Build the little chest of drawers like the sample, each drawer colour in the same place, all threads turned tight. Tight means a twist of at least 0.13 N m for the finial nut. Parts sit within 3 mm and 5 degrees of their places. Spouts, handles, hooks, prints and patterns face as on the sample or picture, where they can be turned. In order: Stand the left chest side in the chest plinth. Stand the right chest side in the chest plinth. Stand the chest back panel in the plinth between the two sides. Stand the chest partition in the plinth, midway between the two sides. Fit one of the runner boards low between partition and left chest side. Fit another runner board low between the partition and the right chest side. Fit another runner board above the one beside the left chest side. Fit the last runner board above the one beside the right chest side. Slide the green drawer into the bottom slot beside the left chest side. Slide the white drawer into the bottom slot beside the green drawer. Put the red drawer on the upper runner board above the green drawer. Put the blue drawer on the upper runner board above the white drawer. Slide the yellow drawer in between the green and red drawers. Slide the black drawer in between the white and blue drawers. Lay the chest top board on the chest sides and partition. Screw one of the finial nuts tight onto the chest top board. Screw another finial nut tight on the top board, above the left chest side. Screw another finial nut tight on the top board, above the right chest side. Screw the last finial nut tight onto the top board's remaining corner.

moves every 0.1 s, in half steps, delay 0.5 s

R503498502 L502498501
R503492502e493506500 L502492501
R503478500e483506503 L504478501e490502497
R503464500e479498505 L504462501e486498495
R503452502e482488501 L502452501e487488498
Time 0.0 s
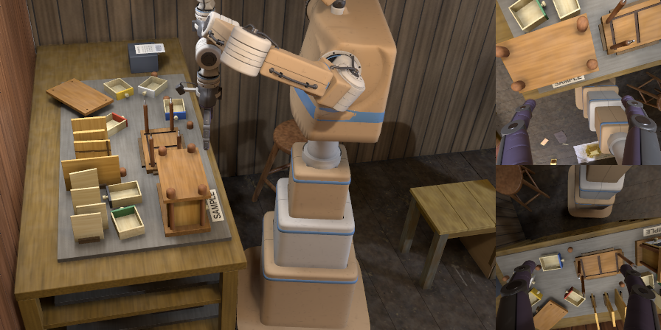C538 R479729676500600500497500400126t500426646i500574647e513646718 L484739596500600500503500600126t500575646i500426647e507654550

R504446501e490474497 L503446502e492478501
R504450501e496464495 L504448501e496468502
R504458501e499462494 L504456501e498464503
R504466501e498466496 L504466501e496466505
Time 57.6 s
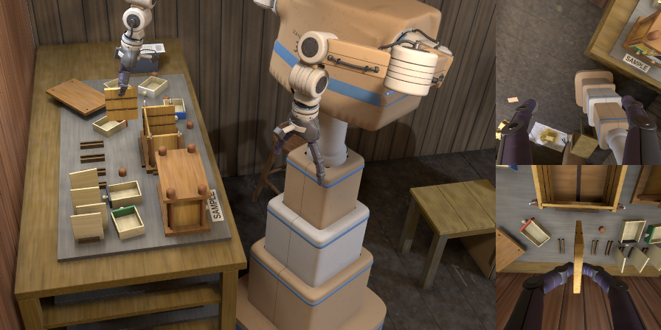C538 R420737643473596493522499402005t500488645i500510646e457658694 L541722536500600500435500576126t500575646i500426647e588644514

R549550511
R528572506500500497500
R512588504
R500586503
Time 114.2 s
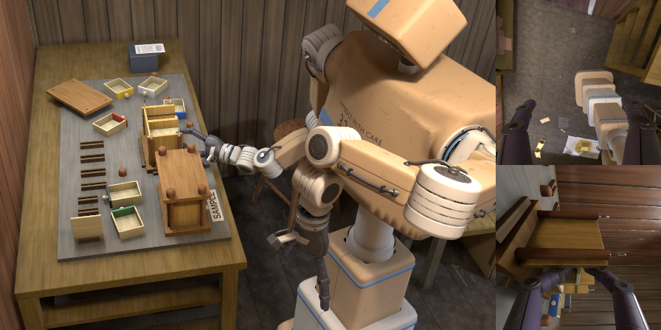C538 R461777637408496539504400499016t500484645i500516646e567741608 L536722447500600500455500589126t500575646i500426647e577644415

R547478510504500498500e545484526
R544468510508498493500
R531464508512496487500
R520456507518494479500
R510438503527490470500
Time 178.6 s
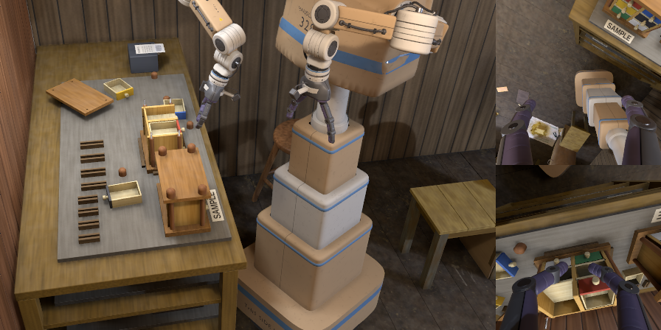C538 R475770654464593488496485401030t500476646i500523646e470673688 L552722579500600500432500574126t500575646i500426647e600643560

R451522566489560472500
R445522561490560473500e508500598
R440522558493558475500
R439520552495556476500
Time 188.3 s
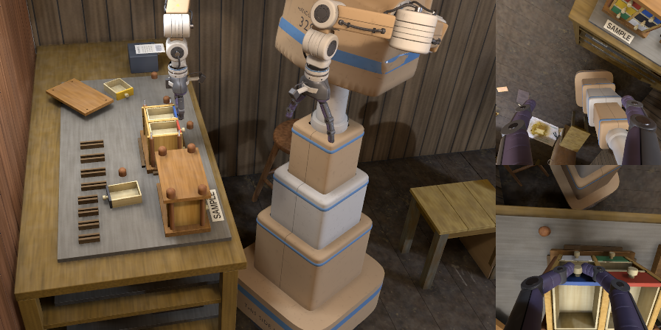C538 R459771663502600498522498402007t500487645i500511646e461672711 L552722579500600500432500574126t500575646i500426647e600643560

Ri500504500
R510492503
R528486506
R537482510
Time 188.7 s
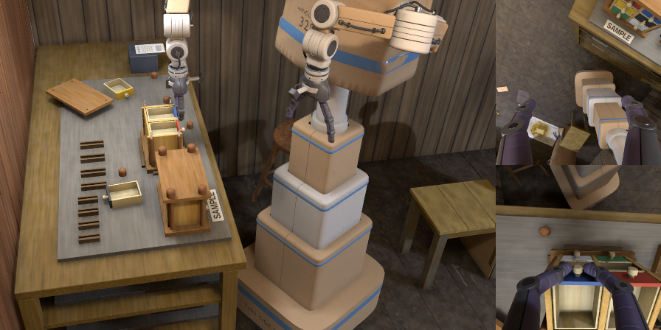C538 R459771663502600498522498402021t500480645i500517646e461672711 L552722579500600500432500574126t500575646i500426647e600643560

R539482511
R525488523t500499500
R505498544e496492532
R485510568501502498500
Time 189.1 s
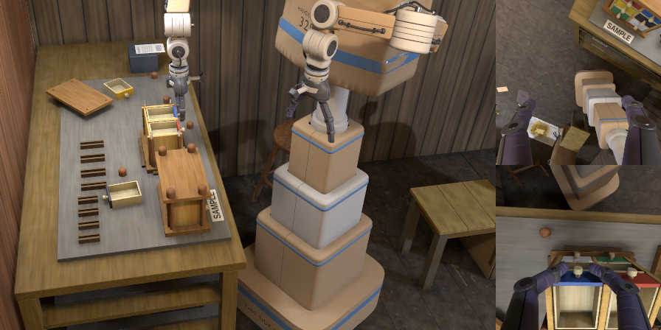C538 R460770664502600498522498402029t500477646i500523646e461672711 L551722579500600500432500574126t500575646i500426647e600643560

R468516591502506501500
R460520605505514504500
R460522605506526505500
R457520595508534509500
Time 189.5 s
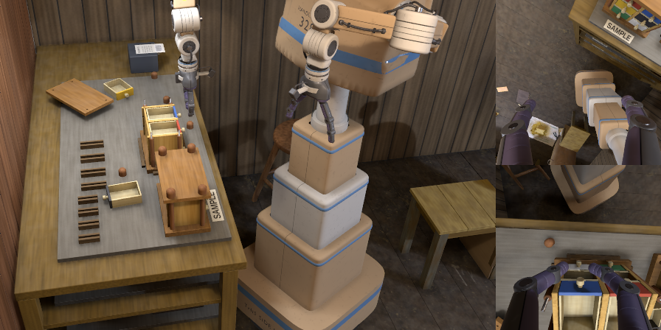C538 R466768668501600498522498402030t500477646i500523646e461671715 L552722579500600500432500574126t500575646i500426647e600643560

R453518584511540513500
R441518573511544513500
R429520562509544514500
R419520559510546517500
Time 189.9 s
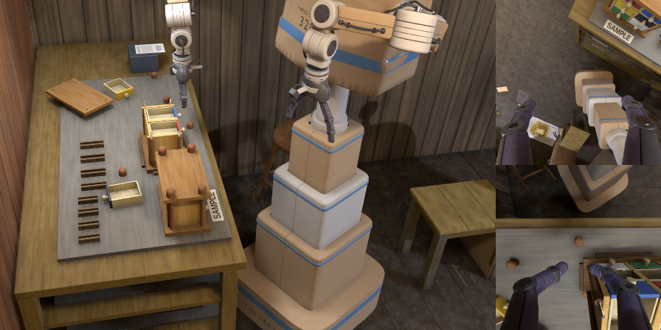C538 R459772688500600500514500401030t500476646i500523646e460671730 L552722579500600500432500574126t500575646i500426647e600643560

R416518553507546518500
R414518549507546518500
R411520546507546520500
R412518542505542521500
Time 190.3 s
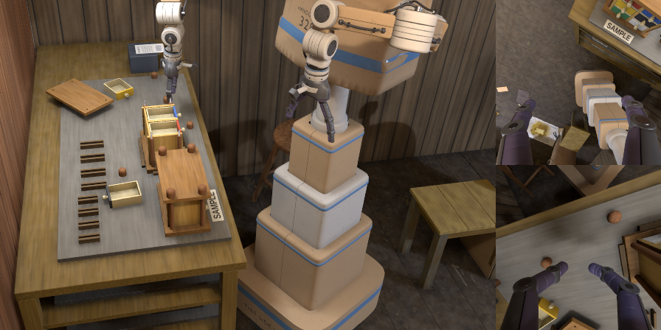C538 R446777706494599508483507402030t500476646i500523646e462674741 L552722579500600500432500574126t500575646i500426647e600643560

R416516537503540520500
R427512531503534520500
R449508519501522516500
R470502510500514510500
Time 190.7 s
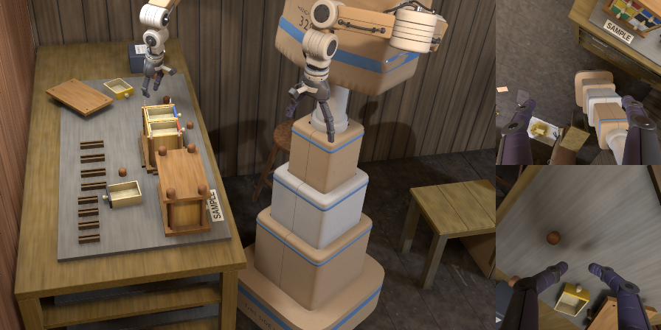C538 R427782718486598517449508414030t500476646i500523646e462678740 L551722579500600500432500574126t500575646i500426647e600643560

R490498503
hold
hold
hold
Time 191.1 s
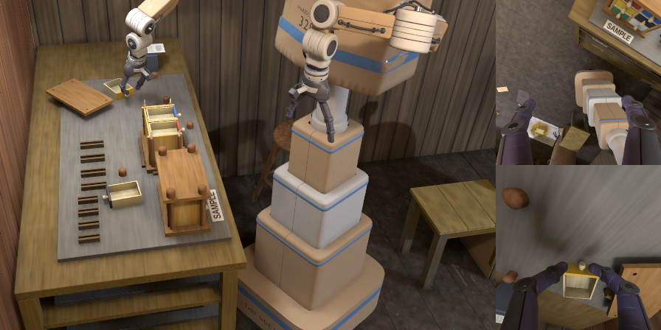C538 R409786726480595525427502432030t500476646i500523646e462685731 L551722579500600500432500574126t500575646i500426647e600643560

hold
R506496499
hold
hold
R504504501502500501500
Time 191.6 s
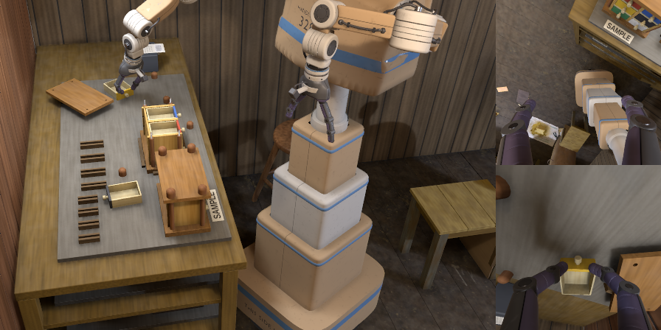C538 R406787727478594525424500435030t500476646i500523646e462688728 L551722579500600500432500574126t500575646i500426647e600643560

R503514502
R501518506
R500518507
R499516504
R501514506
R503506502
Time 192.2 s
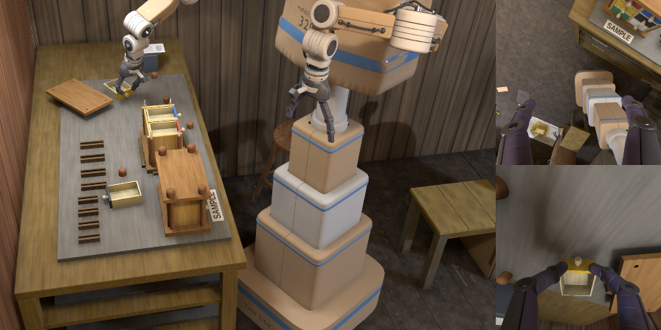C538 R407788727478594526424500435030t500476646i500523646e462688728 L551722579500600500432500574126t500575646i500426647e600643560

R504498501
hold
hold
hold
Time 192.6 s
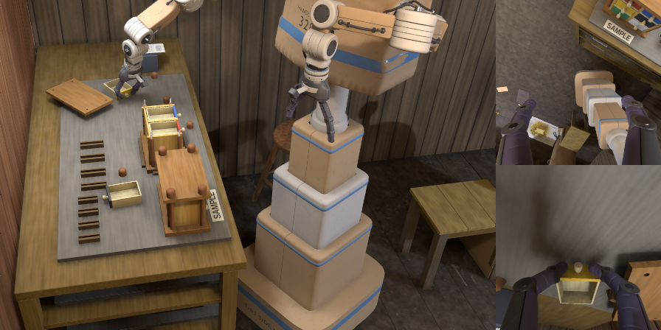C538 R405793728478594526424500435030t500476646i500523646e463693724 L551722579500600500432500574126t500575646i500426647e600643560

hold
hold
R506494502
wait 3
Rt500505500i500496500
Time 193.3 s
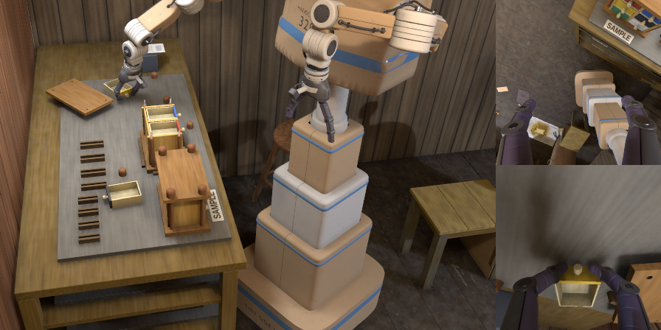C538 R405794729478594526424500435030t500476646i500523646e464695723 L551722579500600500432500574126t500575646i500426647e600643560

hold
Rt500505500i500496500
Rt500505500i500496500
Rt500505500i500496500
Rt500505500i500496500
Rt500505500i500496500
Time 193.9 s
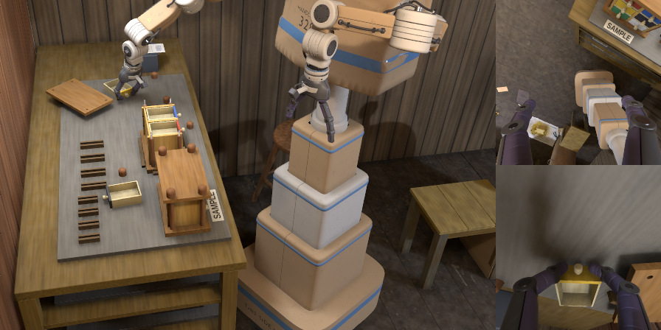C538 R405794729478594526424500435029t500477646i500523646e464695723 L551722579500600500432500574126t500575646i500426647e600643560

Rt500505500i500496500
Rt500505500i500496500
Rt500505498i500493498
Rt500513493i500480490
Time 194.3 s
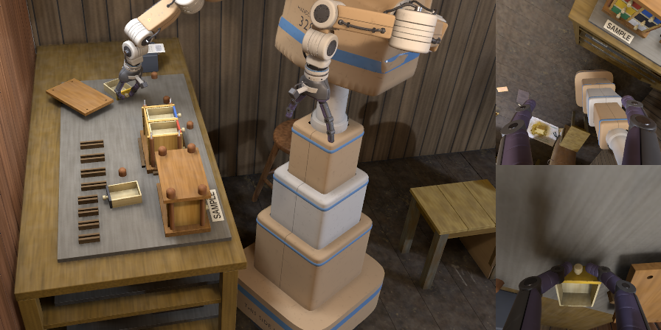C538 R405794729478594526424500435017t500484646i500518646e464695723 L551722579500600500432500574126t500575646i500426647e600643560

Rt500520488i500469482
R504486501t500521488i500467481
R506470499t500521488
R508458499
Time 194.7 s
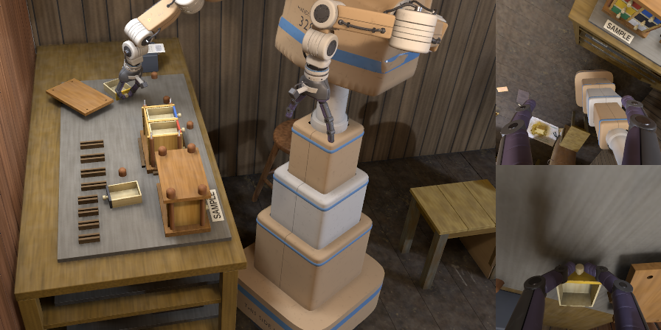C538 R405794729477594526424500435010t500488647i500515647e464695723 L551722579500600500432500574126t500575646i500426647e600643560

R510458497
R520456490
R536450474e492458521
R554442458e495450521
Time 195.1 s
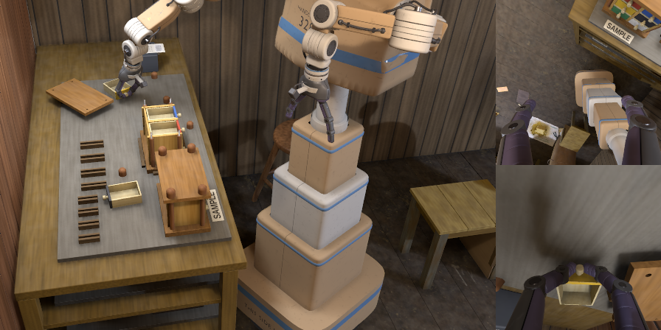C538 R405792729477594526424500435007t500490645i500513646e464694724 L551722579500600500432500574126t500575646i500426647e600643560

R568436445501498498500
R574432440501494498500
R575432439498488499500
R574434440498482499500e497462498
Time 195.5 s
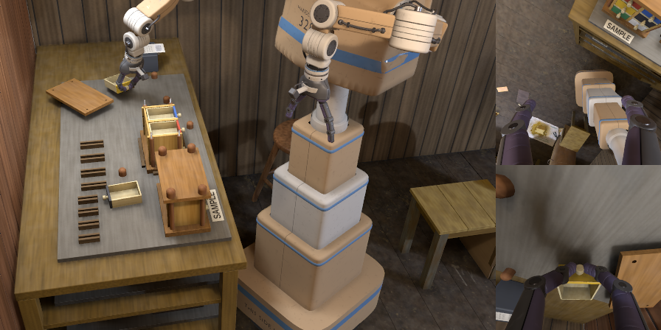C538 R408784727477594526424500435007t500490645i500514646e462686730 L551722579500600500432500574126t500575646i500426647e600643560

R574434440498476499500e497448483 Le496500502
R578440438498470499500e498446469
R581454438500466500500e498452462
R584464433500464500500e500454443
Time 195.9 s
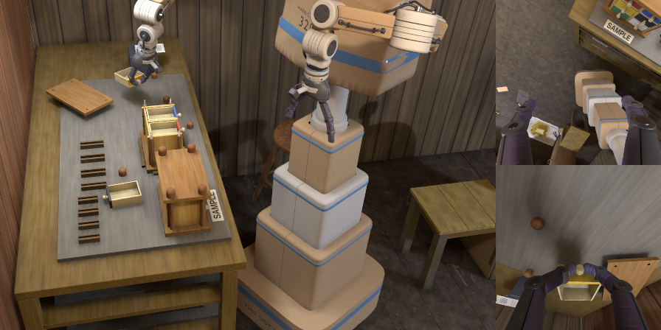C538 R421770715476594525427499432007t500490645i500514646e461676736 L552722579500600500432500574126t500575646i500426647e600643560

R585474431500466500500e503460425
R587482430502466501500e506470415
R588486428500466503500e512468402
R587490430500466503500e520472398
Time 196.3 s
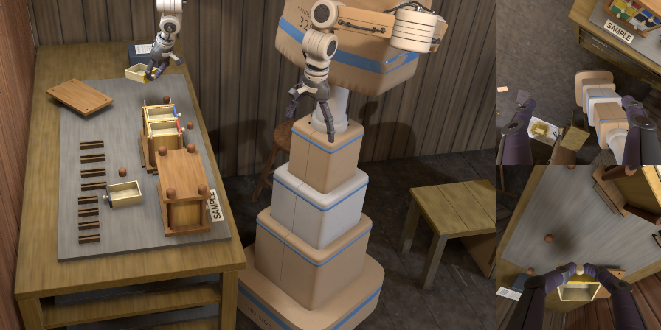C538 R437758701471594518442497419007t500490645i500514646e461666735 L552722579500600500432500574126t500575646i500426647e600643560

R587494432502466504500e532476389
R588498431502468504500e546480380
R585498431501468506500e554492386
R585504431501468506500e566496390
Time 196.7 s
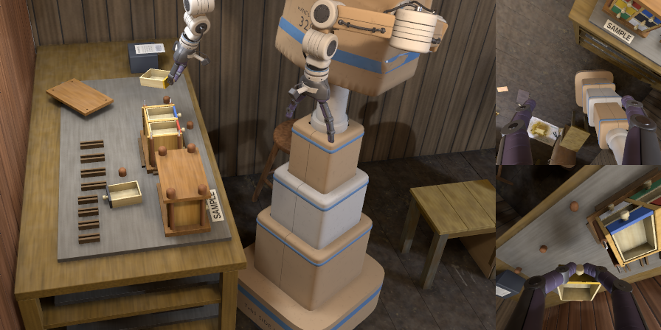C538 R455753686466593509465497406007t500490645i500514646e461657721 L551722579500600500432500574126t500575646i500426647e600643560

R587510432502466507500e582498389
R579518437502470507500e582514406
R573530442502472507500
R556540457501478506500
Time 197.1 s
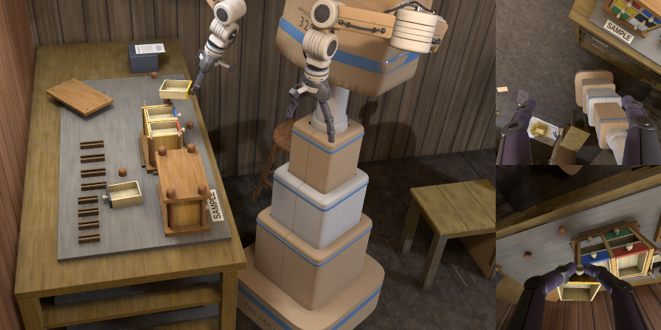C538 R473752671461592501490497401007t500490645i500514646e469652695 L552722579500600500432500574126t500575646i500426647e600643560

R535548476500486503500
R513558489499494502500
R500570497
R492564501
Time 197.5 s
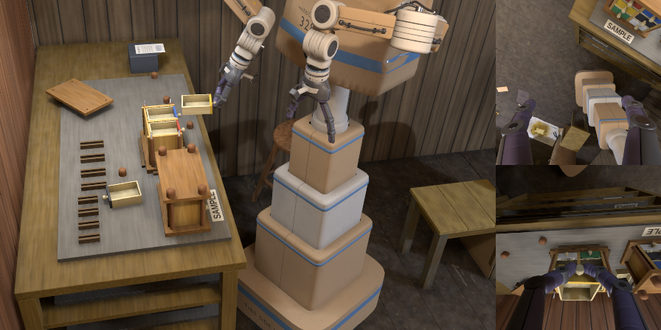C538 R490756655457590493513499401007t500490645i500514646e486652672 L552722579500600500432500574126t500575646i500426647e600643560

R484544501
R478528499e474532518
R474522498e463534527
R476516499e472522521
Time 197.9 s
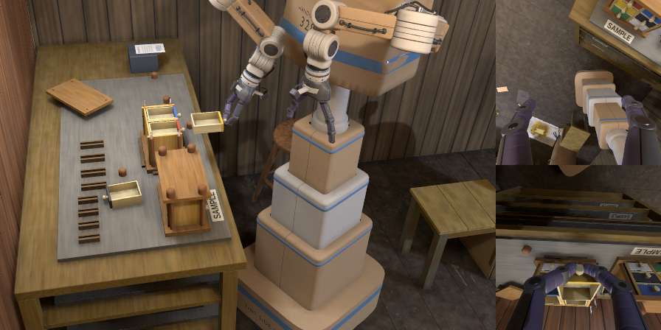C538 R496768650455589490522501402007t500490645i500514646e495664663 L552722579500600500432500574126t500575646i500426647e600643560

Re486512512
hold
R502496501
hold
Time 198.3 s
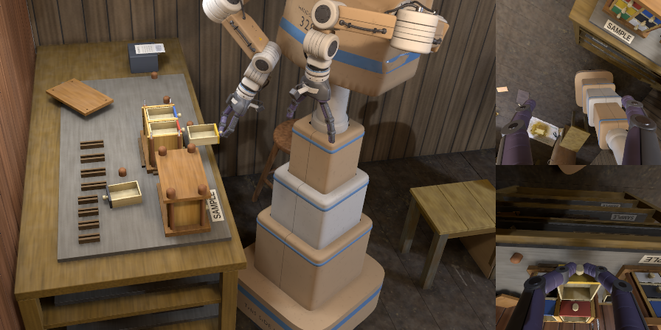C538 R492778649455589490522500402007t500490645i500514646e492674664 L552722579500600500432500574126t500575646i500426647e600643560

hold
hold
hold
R499498504
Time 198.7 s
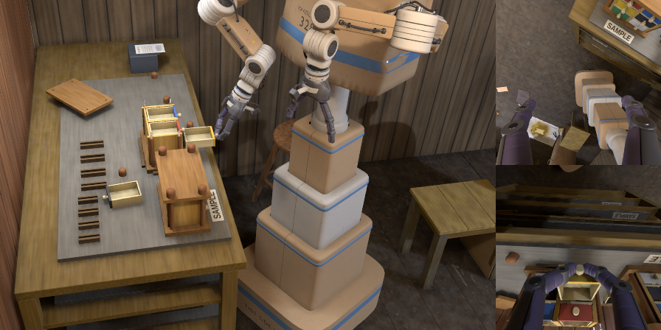C538 R490779649455589490522500402007t500490645i500514646e489677666 L552722579500600500432500574126t500575646i500426647e600643560

R496500505
hold
R500498503
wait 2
R499498504499498502500
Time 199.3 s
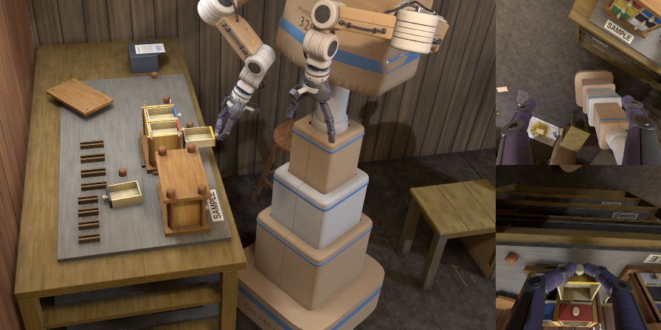C538 R490780649455589490522500402007t500490645i500514646e489677667 L552722579500600500432500574126t500575646i500426647e600643560

R496498505497496500500
R495500504497496500500
R495500504496496502500
R496500505
hold
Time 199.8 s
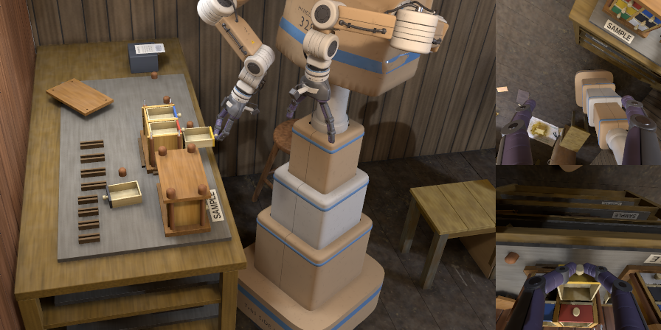C538 R489780649455589490522500402007t500490645i500514646e488678667 L552722579500600500432500574126t500575646i500426647e600643560

hold
R497496500498500499500t500520490i500467481
R492498501
R486498499
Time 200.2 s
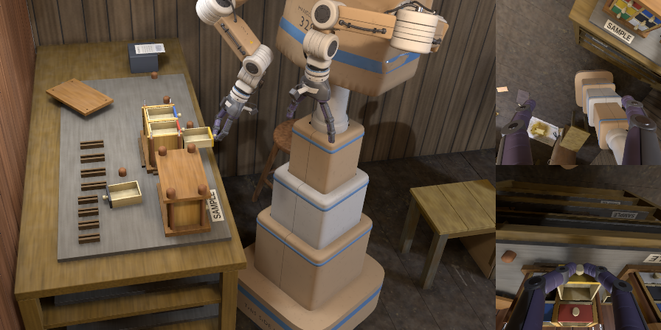C538 R488780649455588487525498403007t500490645i500514646e487678668 L552722579500600500432500574126t500575646i500426647e600643560

R481498499e480502517
R471496496e471508529
R459496492e464512538
R452498492e462510542
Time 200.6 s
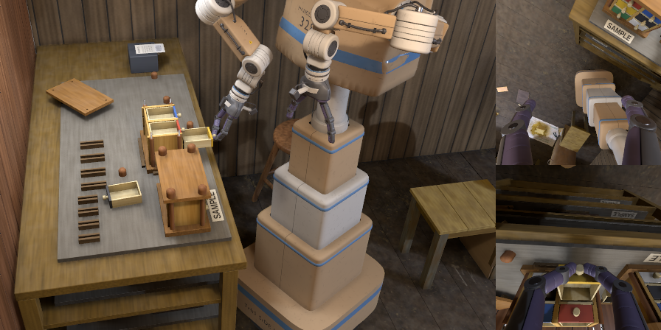C538 R488780649455588486525497403007t500490645i500513646e486678668 L552722579500600500432500574126t500575646i500426647e600643560

R450498490e464510543
R453496490e472512539
R454496491e474514538
R460498493e479512532
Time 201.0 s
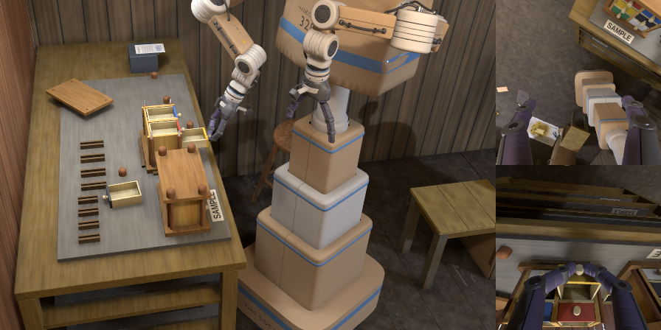C538 R483780648455588486525497403007t500490645i500513646e482678672 L552722579500600500432500574126t500575646i500426647e600643560

R466498495e486506522
R477498498
R487496498
hold
